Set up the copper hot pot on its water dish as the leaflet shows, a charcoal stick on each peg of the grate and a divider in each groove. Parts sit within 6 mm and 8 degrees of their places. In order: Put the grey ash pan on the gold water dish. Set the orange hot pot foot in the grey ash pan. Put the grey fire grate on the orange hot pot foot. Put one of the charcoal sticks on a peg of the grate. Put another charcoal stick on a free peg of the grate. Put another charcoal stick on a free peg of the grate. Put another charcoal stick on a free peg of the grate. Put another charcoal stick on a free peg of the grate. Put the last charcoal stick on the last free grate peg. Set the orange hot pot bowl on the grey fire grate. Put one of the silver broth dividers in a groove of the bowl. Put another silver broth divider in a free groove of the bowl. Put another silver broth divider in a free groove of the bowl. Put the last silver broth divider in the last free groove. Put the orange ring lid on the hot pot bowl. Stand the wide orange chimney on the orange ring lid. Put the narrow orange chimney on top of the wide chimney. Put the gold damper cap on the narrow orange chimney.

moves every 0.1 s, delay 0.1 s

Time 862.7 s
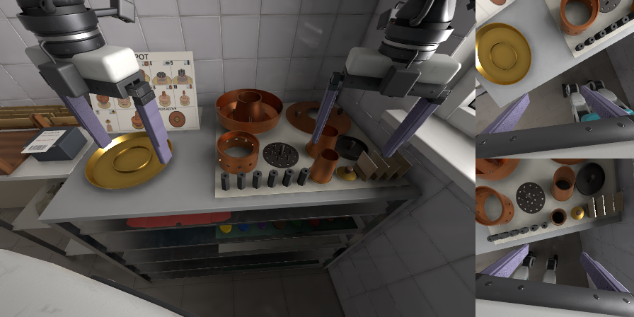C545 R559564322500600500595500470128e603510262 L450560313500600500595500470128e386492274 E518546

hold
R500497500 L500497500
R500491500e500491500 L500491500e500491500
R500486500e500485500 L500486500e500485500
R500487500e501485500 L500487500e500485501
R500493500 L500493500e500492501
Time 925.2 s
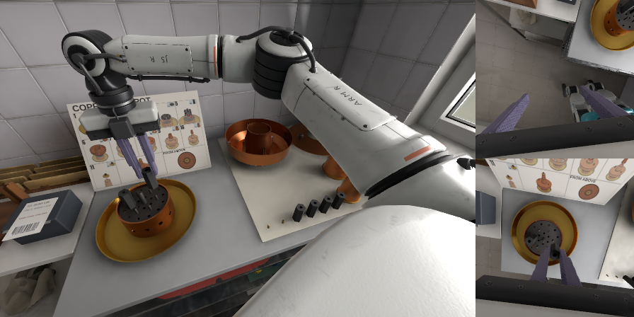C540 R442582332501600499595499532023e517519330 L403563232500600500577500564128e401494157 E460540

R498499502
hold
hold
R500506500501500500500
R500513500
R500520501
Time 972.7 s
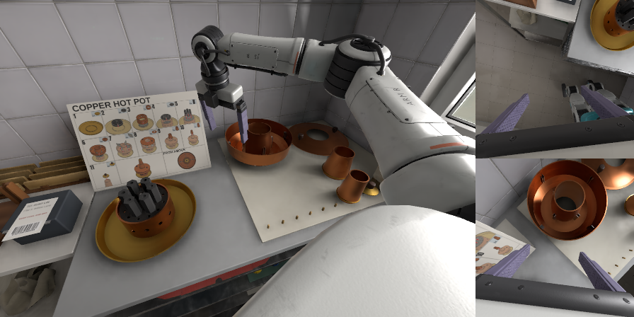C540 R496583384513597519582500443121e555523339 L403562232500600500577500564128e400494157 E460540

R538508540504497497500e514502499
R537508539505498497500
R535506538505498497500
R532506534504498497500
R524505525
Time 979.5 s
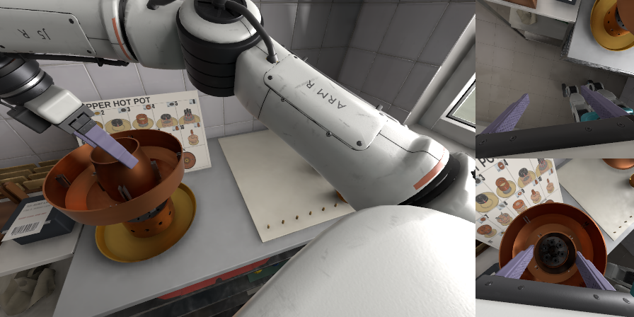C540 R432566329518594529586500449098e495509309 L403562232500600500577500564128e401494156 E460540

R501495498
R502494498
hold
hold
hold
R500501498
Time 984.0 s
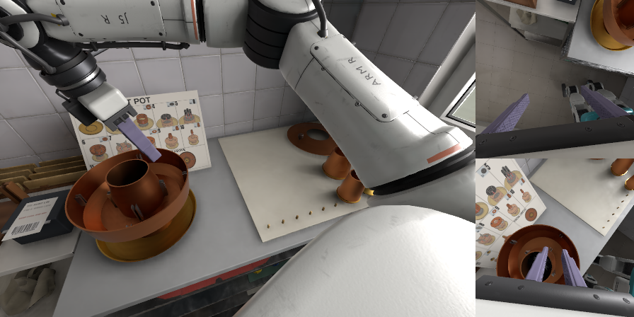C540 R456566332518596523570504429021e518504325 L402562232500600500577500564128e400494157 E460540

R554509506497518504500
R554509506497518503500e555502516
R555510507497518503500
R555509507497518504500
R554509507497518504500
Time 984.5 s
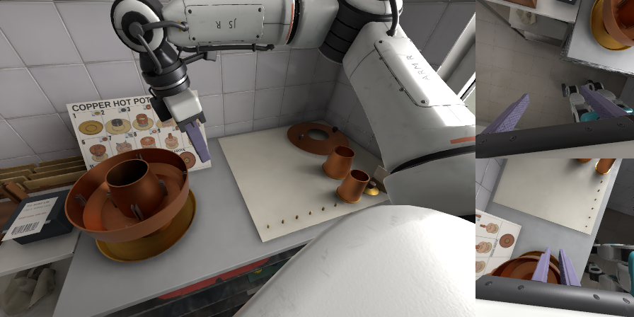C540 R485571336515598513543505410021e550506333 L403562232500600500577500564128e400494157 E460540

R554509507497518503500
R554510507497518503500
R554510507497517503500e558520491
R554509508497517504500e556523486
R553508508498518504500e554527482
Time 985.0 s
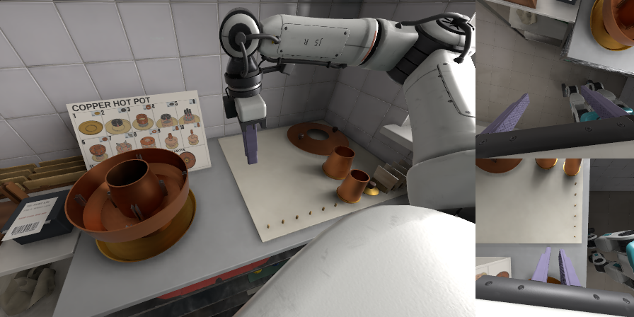C540 R514576340510599503511502401021e582518330 L402562232500600500577500564128e400494157 E460540

R553509507499518503500
R553509507499517503500
R553509508500517503500
R553509510502518503500
R554508510503518503500
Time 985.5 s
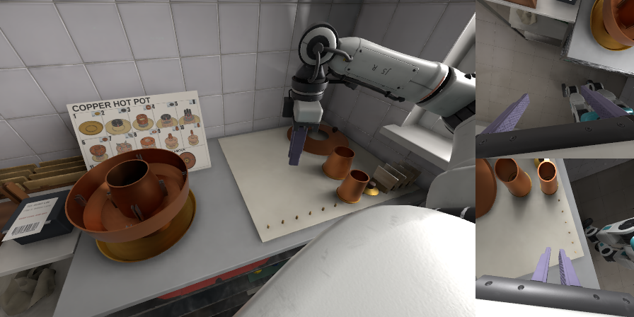C540 R540581344503600501481501402021e603533319 L402563232500600500577500564128e400494157 E460540

R554508510503517503500
R553509510503517503500
R553509510503517502500e520518463
R554508510503518502500e519507462
R555508510503518503500e518499460
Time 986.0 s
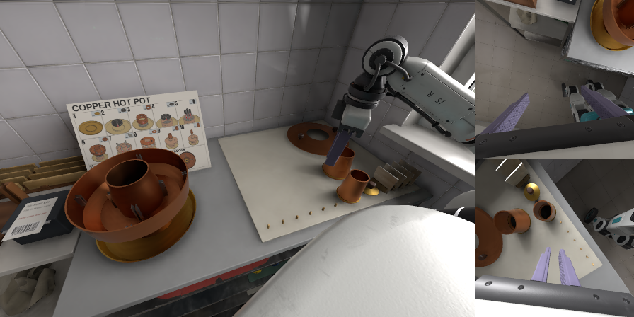C540 R572586349496600506446503416021e619550294 L403562232500600500577500564128e400494157 E460540

R554508510503517503500e515494462
R554508510503517503500e513486464
R554508510504518503500e509489470
R554508510504518503500
R553509511504518503500
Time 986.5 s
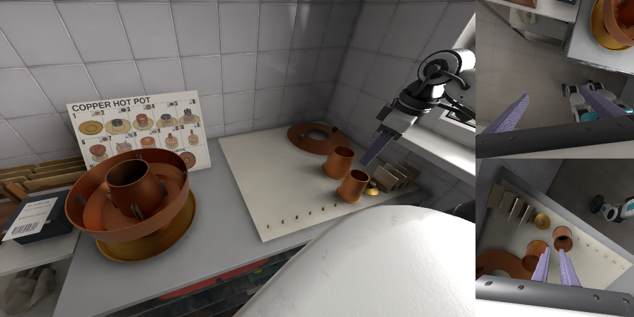C540 R601590355492599514422503438021e626547277 L403562232500600500577500564128e400494157 E460540

R551510510503517503500
R542509508503516503500e500507494
R533510506503514502500e500507495
R523511505502511501500
R518511504502508501500
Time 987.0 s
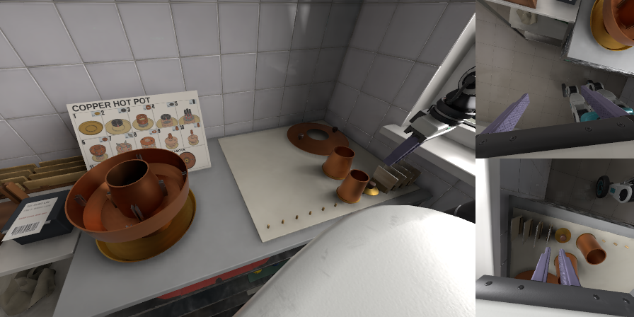C540 R622596359492598520408500462021e626549272 L403562232500600500577500564128e400494157 E460540

R512512503502506500500
R508513502501505500500
R504508501
R501503500
hold
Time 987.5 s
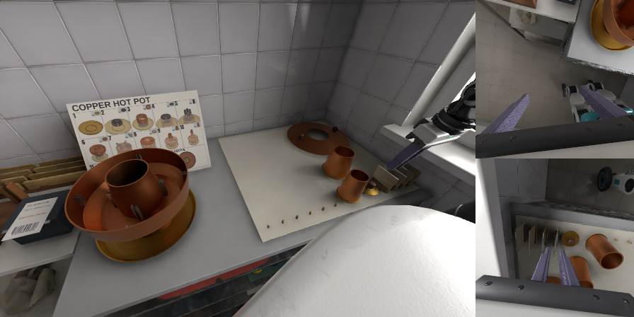C540 R627600360492597522405500469021e626550271 L402562232500600500577500564128e400494157 E460540

hold
R499506501501500500500
R499512501
R499519500e499508497
R499523500e499508497
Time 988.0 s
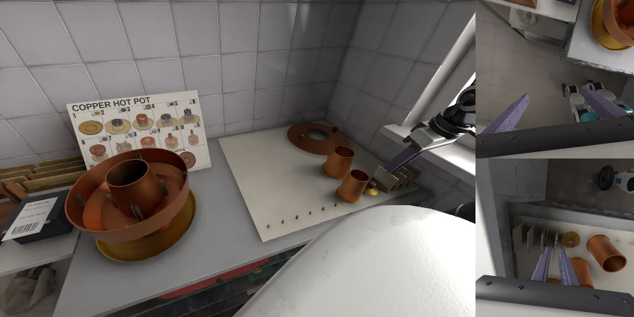C540 R626605360492597523405500469021e626552270 L403562232500600500577500564128e400494157 E460540

R500520500e499506498
R501513500
R500506500
hold
hold
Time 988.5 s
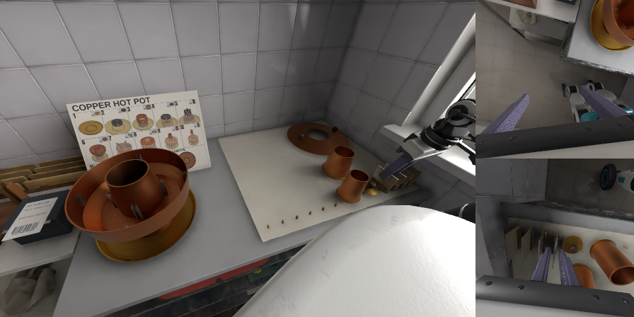C540 R626612360492597523405500469021e626553270 L403562232500600500577500564128e400494157 E460540

R500500500500500500480
hold
hold
hold
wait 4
R500493500
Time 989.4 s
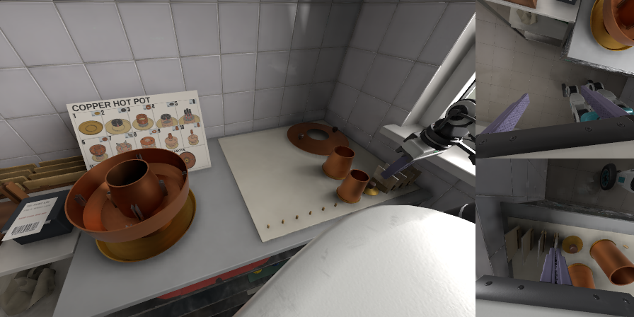C540 R626612360493597523405500469002e626553270 L403562232500600500577500564128e400494157 E460540

R500484500
R500473500
R499463500e501492505
R494454500e500493508
R486451499
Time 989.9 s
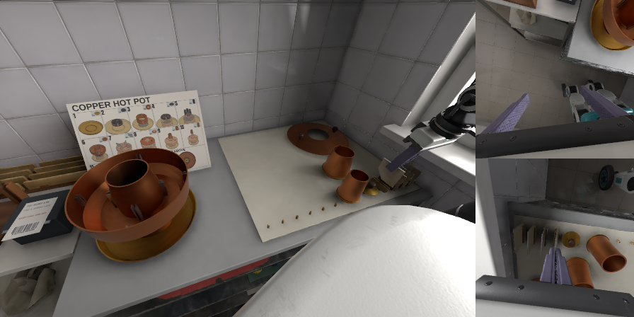C540 R626600360493597524405500469002e626550271 L403562232500600500577500564128e400494157 E460540

R473456499
R462464499e501482507
R452475499
R447485498
R445489499
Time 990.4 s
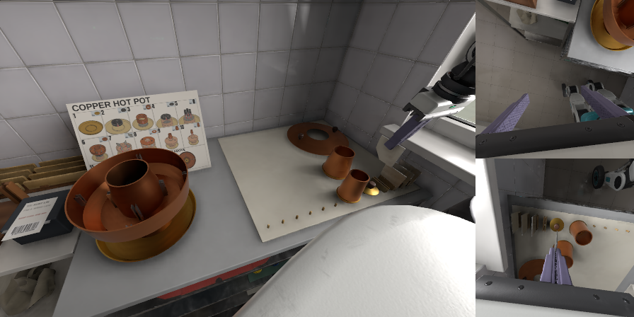C540 R610579359493597523405501469002e626543275 L403562232500600500577500564128e400494157 E460540

R445489499e497489517
R444489498e496488521
R444490498
R445491498
R445490498
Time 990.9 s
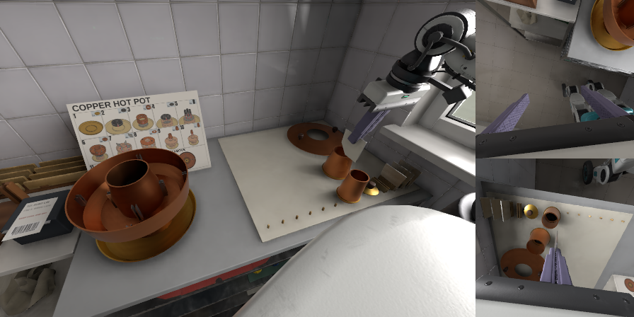C540 R580573358493597524405501469002e624538286 L403562232500600500577500564128e400494157 E460540

R445490498
R445490499
R445489499
R445489498
R445490498
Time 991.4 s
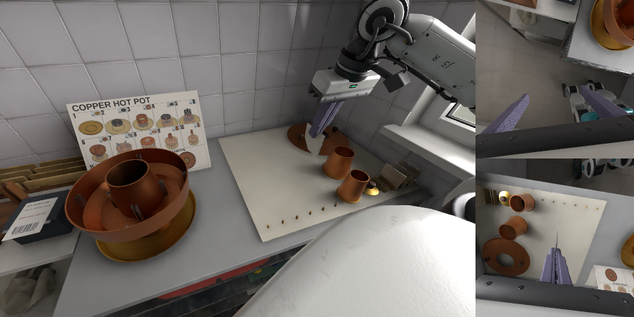C540 R547567357493597523405501469002e609536313 L402562232500600500577500564128e400494157 E460540

R445490498e459497539
R445490499e456493536
R445489499e454492532
R444490498e452488527
R444490498e455480520
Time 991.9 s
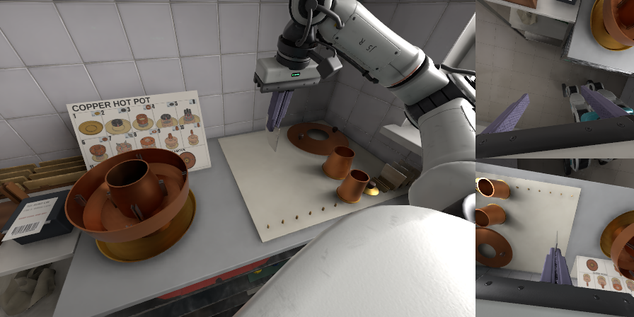C540 R517562356493597523405500469002e583532332 L402562232500600500577500564128e400494157 E460540

R445489498e456474514
R445489498e459469508
R445490498e458469504
R445489498e454475502
R445489498e451483500
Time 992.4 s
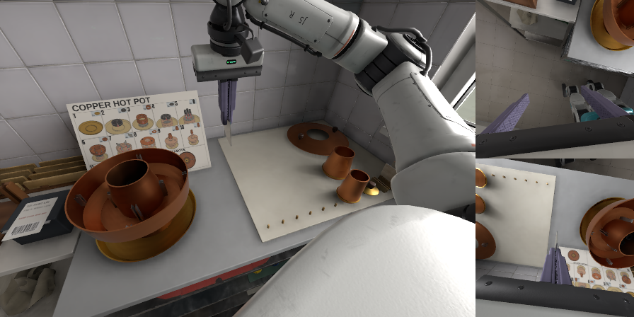C540 R486556355493597523405501469002e558517337 L402562232500600500577500564128e400494157 E460540

R445490499e449487497
R445490499
R444489499
R444490498
R444491498
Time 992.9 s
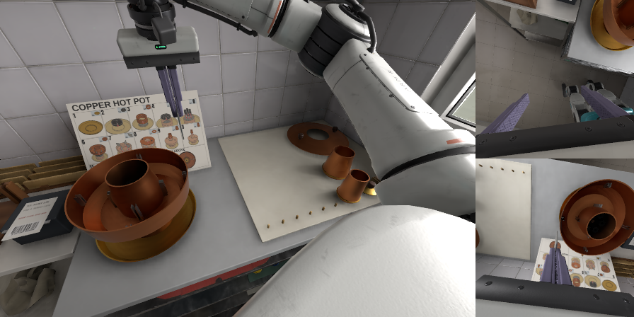C540 R460551354493597523405501469002e534511333 L403562232500600500577500564128e400494157 E460540

R445493499501499501500
R447497500
R454511500
R462527500
R476540501
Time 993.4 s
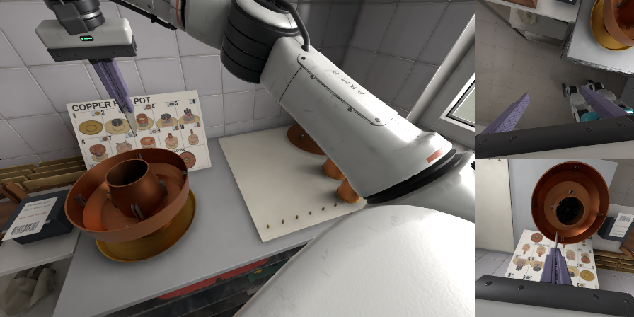C540 R431549353493597523405501469002e504509318 L403562232500600500577500564128e401494157 E460540

R489546502
R497538501
R500524500
R501511500
hold
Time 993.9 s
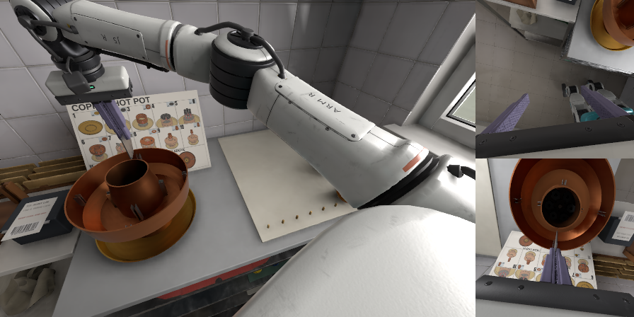C540 R424569352492597524405500468002e501519320 L403562232500600500577500564128e400494157 E460540

R500501500
hold
hold
R500506500
R500513500
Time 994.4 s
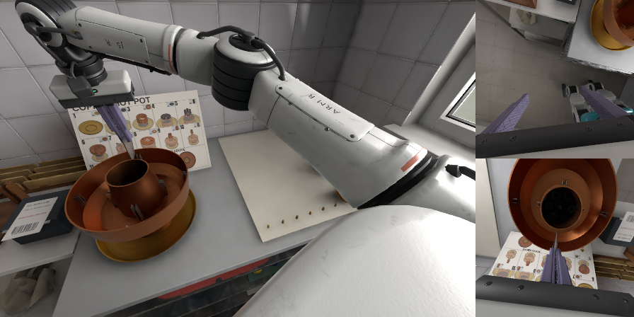C540 R424570353492597523405500468002e501519320 L403562232500600500577500564128e400494157 E460540

R500518500
R500520500
R500521500
R500520500
R500520500
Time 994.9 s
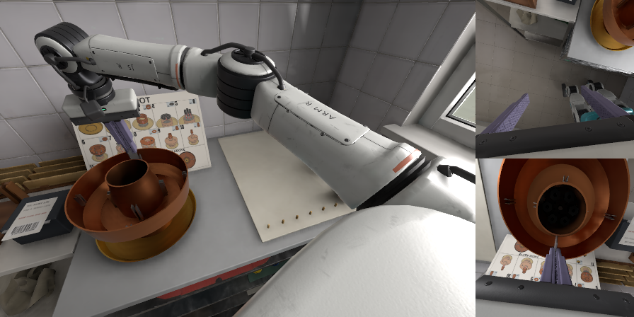C540 R424581352492597523405500468002e503525323 L403562232500600500577500564128e400494157 E460540

R500520500
R500519500
R500519500
R500515500
R500510500
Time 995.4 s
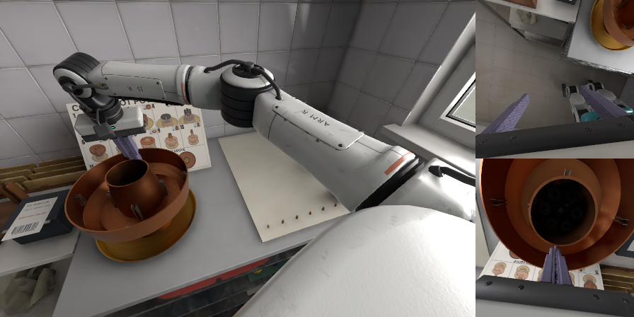C540 R424591352492597523405500468002e503529324 L403562232500600500577500564128e400494157 E460540

R500505500
hold
hold
R500501500500500500514
hold
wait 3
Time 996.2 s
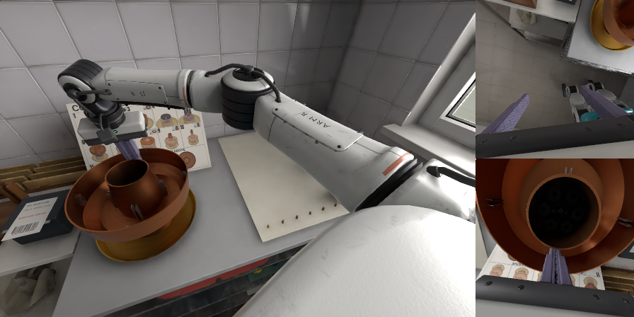C540 R424592352492597523405500468016e504530325 L403562232500600500577500564128e400494157 E460540

hold
hold
hold
R500492500
R500483500
R500473500
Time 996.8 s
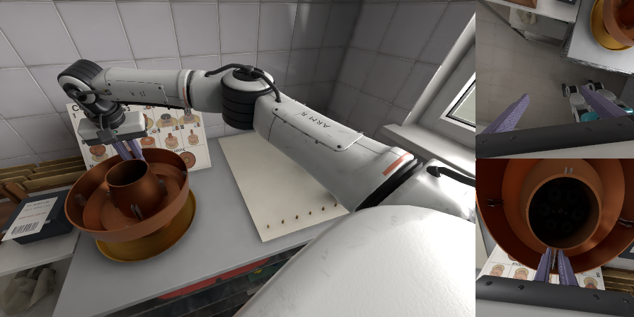C540 R424590352492597523405500468016e504528324 L403562232500600500577500564128e400494157 E460540

R503465500
R511456500
R521453501500500500504
R534461501
R545472502
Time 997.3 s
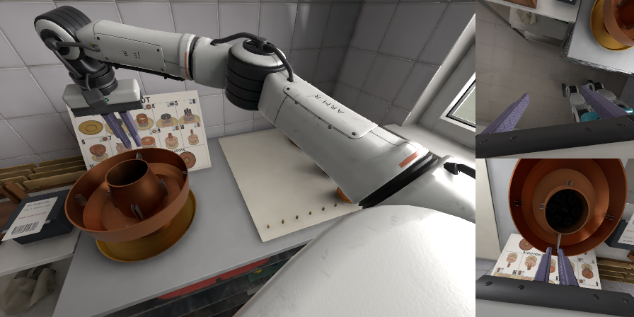C540 R431569353492597524405500468016e512518327 L403562232500600500577500564128e400494157 E460540

R552485503
R556495503
R557503502
R556507502
R555511502
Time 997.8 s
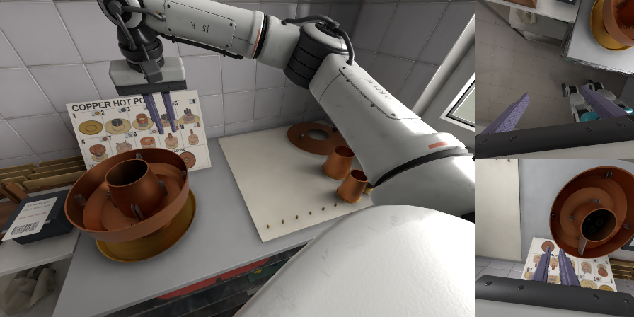C540 R459564354491597524405499468020e541518337 L402562232500600500577500564128e400494157 E460540

R556513503
R556513503
R556512502e553510495
R555512502e552511491
R555513502e552513487
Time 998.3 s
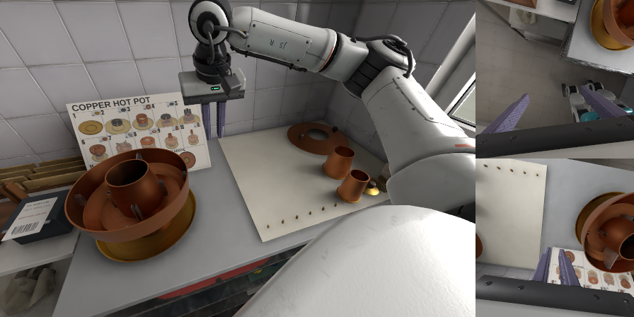C540 R489570355491597524405499468020e571524336 L402562232500600500577500564128e400494157 E460540

R555513502
R555512502
R555511502
R555512503
R555512503
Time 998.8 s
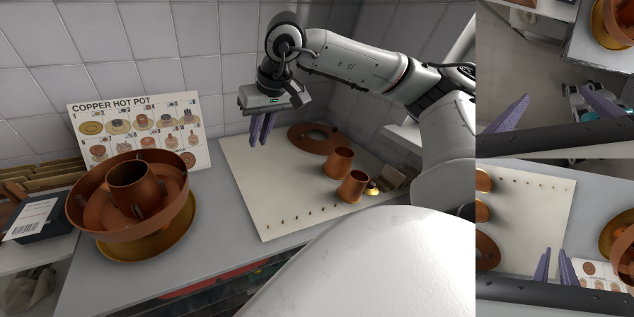C540 R519577357491597524405499468020e598534323 L402563232500600500577500564128e400494157 E460540

R555511502
R555511502
R555511503e529516461
R555512503e524517462
R555511502
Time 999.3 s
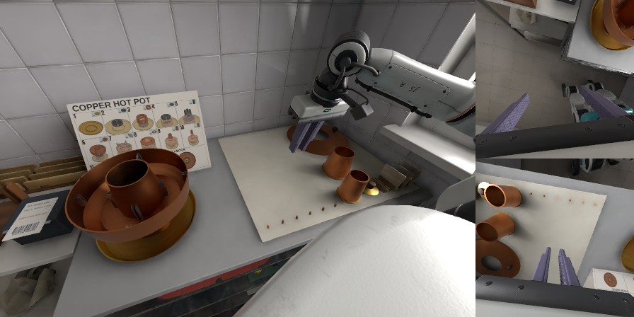C540 R546582358491597524405500468020e614540306 L403562232500600500577500564128e400494157 E460540

R555511502
R555511502
R554511503
R555512503e508509471
R555512502e506508474
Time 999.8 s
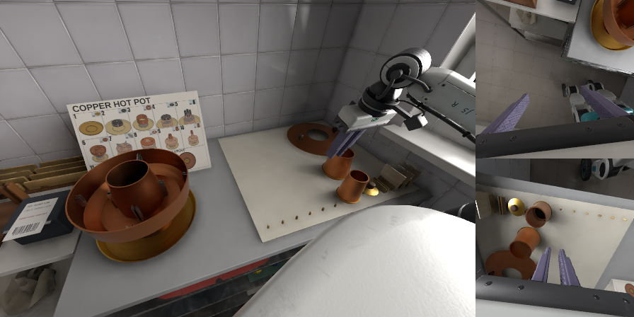C540 R579589360491597523405499468020e624548283 L403563232500600500577500564128e400494157 E460540

R555511502e504508478
R555510503e503504482
R554511503e502502486
R554512502e501502492
R554512502e500503497
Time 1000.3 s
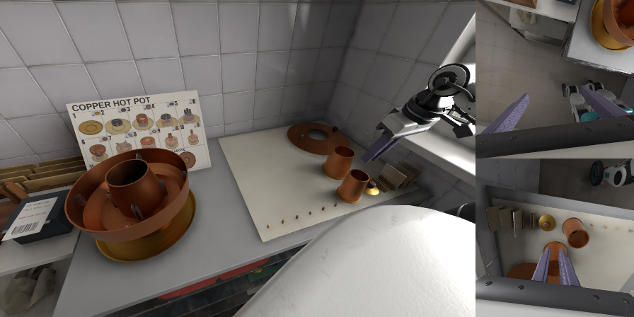C540 R609595361491597523405499468020e626551274 L402562232500600500577500564128e400494157 E460540

R552511503500500499500
R547509503
R535507502
R522504501
R510501501
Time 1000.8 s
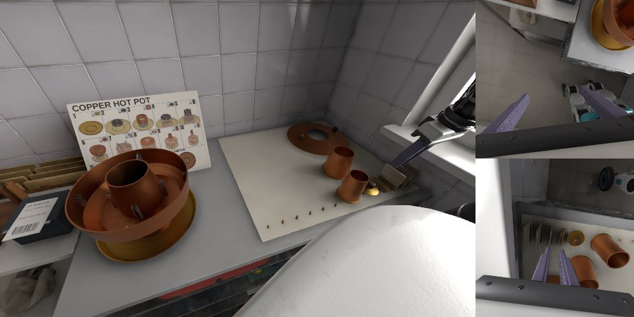C540 R633600362491597523405499468020e625550274 L402562232500600500577500564128e400494157 E460540

hold
hold
hold
R500506500500501500500
R500513501
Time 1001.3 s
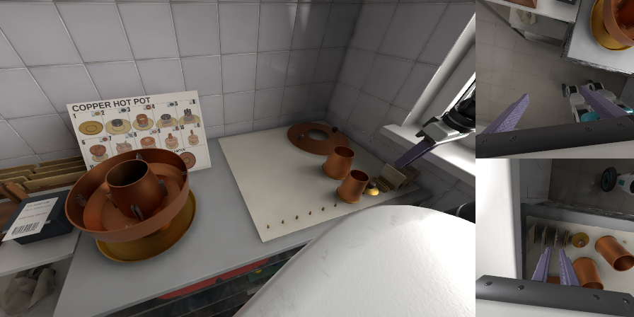C540 R635601362492597523405500468020e626550274 L403562232500600500577500564128e400494157 E460540

R500520501e499508500
R500525501e499509499
R500521501e499507498
R500513500
R500506500
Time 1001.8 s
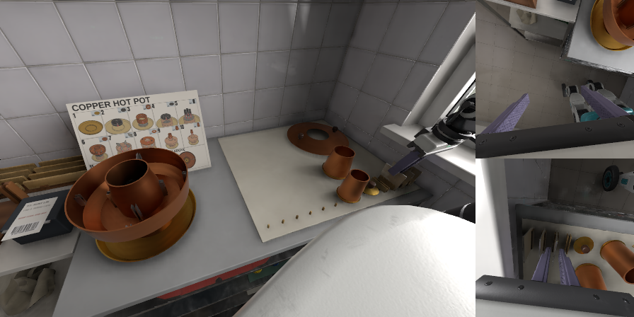C540 R635611363492597523405500468020e625553274 L403562232500600500577500564128e400494157 E460540

hold
hold
R500500500500500500480
hold
hold
hold
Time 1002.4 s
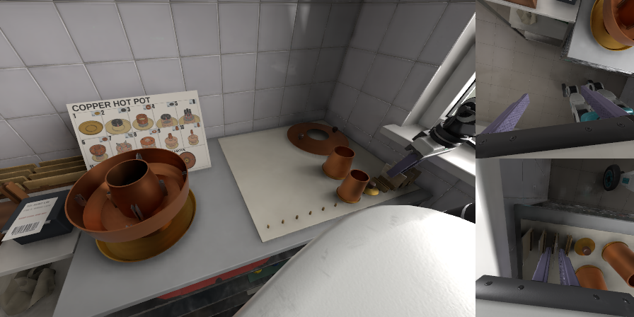C540 R635612363492597523405500469003e625553274 L403562232500600500577500564128e400494157 E460540

hold
hold
R500493500
R499484500
R498473499
R496465499e501492504
